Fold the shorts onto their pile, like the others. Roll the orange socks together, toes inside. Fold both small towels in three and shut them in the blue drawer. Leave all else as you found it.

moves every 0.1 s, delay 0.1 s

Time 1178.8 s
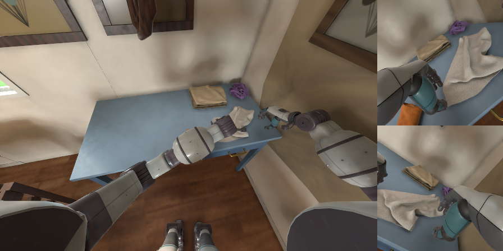C552 R617647376496598520479480596049t521523653i530593655m505593654e656602231 L546666368500600500506500400040t521472653i530412654m506412654e447640291 E500552

L501507497499515500500i500499500
L502508496498518500500t500501500
L503508496497519500500t500501500m500499500
L502508497497520500500
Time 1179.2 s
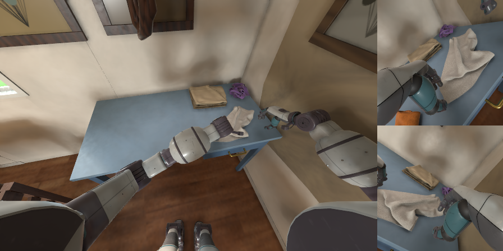C552 R617647376496598520479480596049t521523653i530593655m505593654e656602231 L546669367499600498486498401041t521473653i530411654m506411654e442639292 E500552

R500500500 L503508497498520500500t500501500i500499500e482492509
L502509497498519500500e482492510
L502508497497518499500
L501506498497514499500
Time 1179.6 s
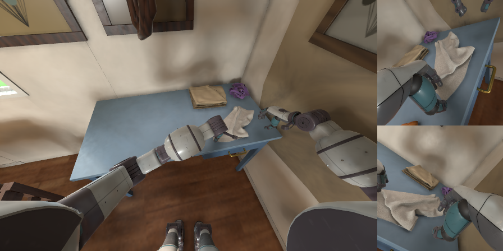C552 R617647376496598520479480596049t521523653i530593655m505593654e656602231 L547672365496600496460495409043t521474653i530410654m506410654e435636296 E500552

L501503498498510499500
hold
L500501500500502500500
hold
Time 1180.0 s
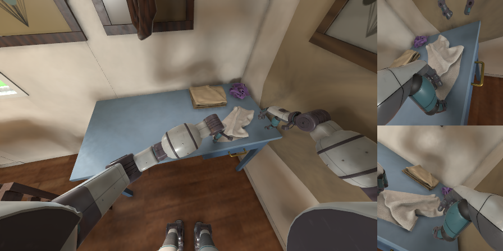C552 R617646376496598520479480596049t521523653i530593655m505593654e656602231 L548673364496600494447493416043t521474653i530410654m506410654e432635298 E500552

hold
hold
L500502500
L500505499
L500507499
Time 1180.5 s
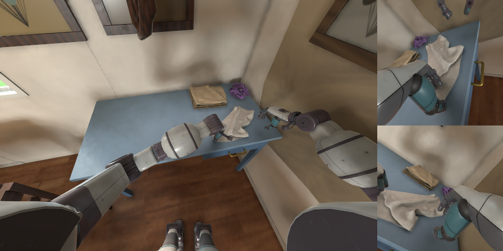C552 R617647376496598520479480596049t521523653i530593655m505593654e656602231 L548674365496600494446493416043t521474653i530410654m506410654e432635298 E500552

L500508499
L500506500
L500505499
L500503500
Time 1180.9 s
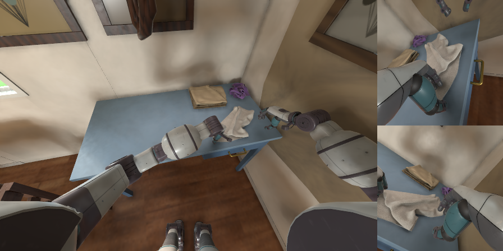C552 R617647376496598520479480596049t521523653i530593655m505593654e656602231 L548677364496600494446493416043t521474653i530410654m506410654e432635297 E500552

Li500500501
hold
Lm500499501
hold
Li500499500
hold
L500503499m500498500
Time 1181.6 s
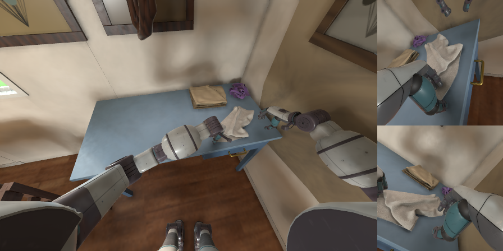C552 R617647376496598520479480596049t521523653i530593655m505593654e656602231 L548677365496600495446494416043t521474653i530411655m506411655e432636297 E500552

L501503494i500498500
L502502489
L503502482
L504502478
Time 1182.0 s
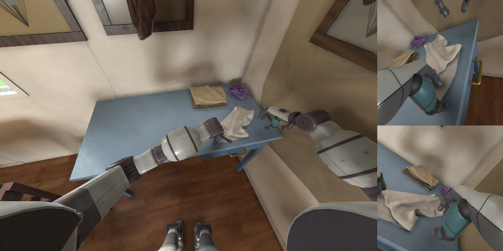C552 R617647376496598520479480596049t521523653i530593655m505593654e656602231 L549677362497600495446494416045t521474653i530409655m506409654e432636295 E500552

L505501475499501501500
L505501476i500501500m501500500
L504501480
L503501485i500502500m501501500
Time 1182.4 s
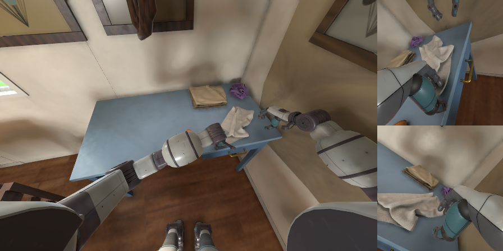C552 R617647376496598520479480596049t521523653i530593655m505593654e656602231 L550677353496600495446493416045t521474653i530409655m506409654e432639292 E500552

L502501491
hold
L500501499499500500500
Lm499501500
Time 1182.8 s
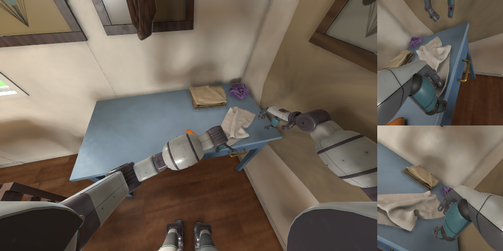C552 R617646376496598520479480596049t521523653i530593655m505593654e656602231 L551677350496600495446493416044t521474653i530410655m507409654e432640290 E500552

hold
hold
L500503498503500498500m500501501
L499504496508500494500m500500501
L498506494511500492500
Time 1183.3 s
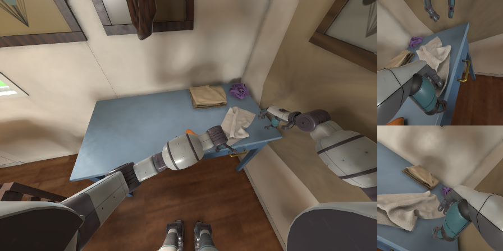C552 R617647376496598520479480596049t521523653i530593655m505593654e656602231 L551677350497600495446494416043t521474653i530410655m506410654e432640289 E500552

L498506494513500491500
L499507494514500491500
L500507494514500491500
L500508494514500491500
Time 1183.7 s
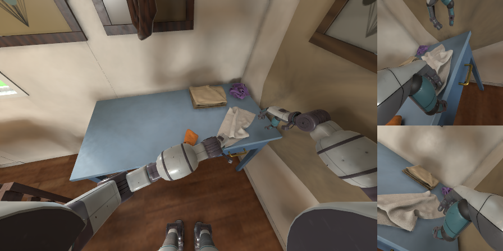C552 R617647376496598520479480596049t521523653i530593655m505593654e656602231 L551678348508599512446515417043t521474653i530410655m506410655e425644280 E500552

L500508494515500490500i500501501
L500508494516500489500e487510464
L500508494517500489500t500499500i500502500m500502499e491511460
L501508496517500489500e497513453
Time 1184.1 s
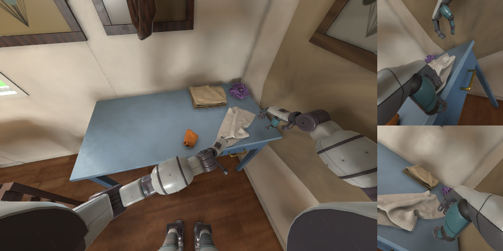C552 R617647376495598520479480596049t521523653i530593655m505593654e656602231 L551680347521592532450538422044t521474653i530410655m506410655e419648267 E500552

L502508496518501488500i500503499e506516444
L502506496517500489500t500501500m501500500e513515442
L502506496516500490500t500497499i500504499m500501500e521514441
L503504497514500491500t501500500i500501500m500500501
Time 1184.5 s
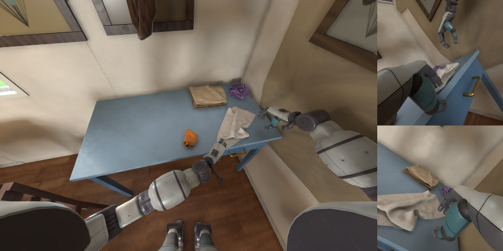C552 R617647376495598520479480596049t521523653i530593655m505593654e656602231 L552682347534579552458562434041t521473653i530413655m506411654e420654247 E500552

L503504497511500493500t500497500i500503500m500504500
L502502498509500494500t500497500i500504500m500505500e525506462
L502500499508500495500t500495500m500506499
L502500499506500496500t500493500i500504500m500505500e507501491
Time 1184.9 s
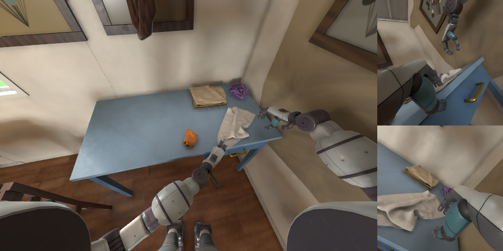C552 R617647376495598520479479596049t521523653i530593655m505593654e656602231 L553683346541566563465575444035t521471653i530416654m506414654e430657229 E500552

L502499498505500497500t500496500i500504500m500505500
L502497499t500495500i500504500m500504500
L502497499i500504500m500505500
L502497499t500494500i500504500m500505500
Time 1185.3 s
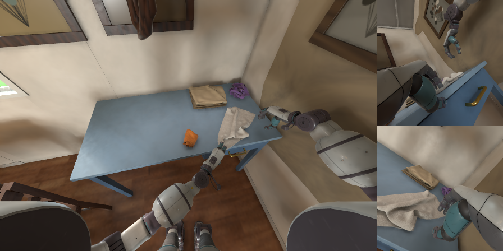C552 R617647376496598520479480596049t521523653i530593655m505593654e656602231 L554682346544560567468580450024t522465653i530421654m506420654e431657228 E500552

L502497498t500496500i500504500m500505500
L502496498i500505500m500505500
L501497499t500497500i500505500m500505500
L501497500t500497500i500505500m500505500
